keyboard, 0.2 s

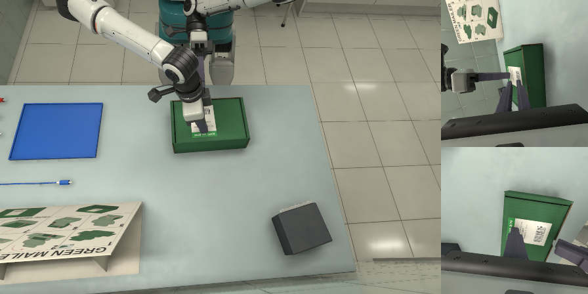R 8 692 370, 22 97 -7, -10 9 99, 0. L -2 670 485, 11 45 -89, -5 89 44, 12. Base. Camera 781, 8 91 41, 100 -9 0

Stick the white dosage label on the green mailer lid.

R> a1 r9 w11 L> d16 r19 w7 i7 j1
